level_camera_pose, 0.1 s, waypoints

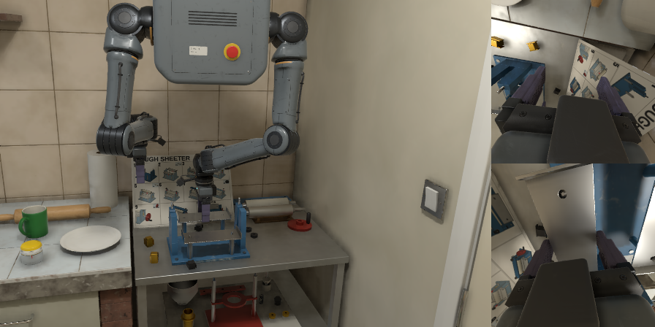R -136 667 1531, 0 100 0, 26 0 -97, 80. L -390 542 1593, 0 100 0, -27 0 96, 94. Base. Camera 761, 1 29 96, 100 -4 0
R466667633500600500526500403080 L403635648500600500473500596094 B500500500

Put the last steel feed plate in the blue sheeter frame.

R466668633499600500526500403070 L402635648500600500473500596094
